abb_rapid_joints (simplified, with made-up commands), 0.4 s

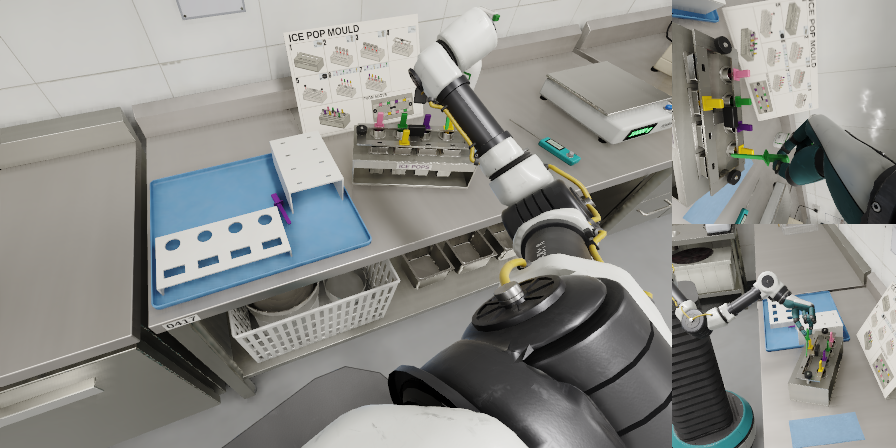R joints 23 56 88 20 -75 -13, 468 -668 1161, -9 -64 -76, 99 -10 -4, 0, tips 16 35 124, 16 54 126, 7 44 67, -10 41 60, -21 41 54. Torso joints 457. Base. Head -35 52. Camera 52 -50 1553, 50 -36 -79, -58 -81 0
MoveAbsJ [23.3,56.2,88.5,19.9,-75.1,-12.7], v10, fine, tool0;
g_MoveTo 0.0;
Set_thumb [16.0,35.4,124.5];
Set_index [16.2,54.1,125.8];
Set_middle [6.5,44.2,67.0];
Set_ring [-10.0,41.3,59.5];
Set_little [-21.2,40.6,54.1];
Set_torso [457.1];
Set_base [0.0,0.0,0.0];
Set_head [-35.5,51.7];

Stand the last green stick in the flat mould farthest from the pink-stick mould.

MoveAbsJ [31.1,43.8,78.0,-8.4,-84.7,-0.9], v300, fine, tool0;
g_MoveTo 0.2;
Set_thumb [16.9,42.7,122.1];
Set_index [17.1,46.8,122.9];
Set_middle [6.5,44.2,65.5];
Set_ring [-10.1,42.4,58.0];
Set_little [-21.6,40.6,52.7];
Set_base [-0.1,0.1,0.0];
Set_head [-35.4,51.5];
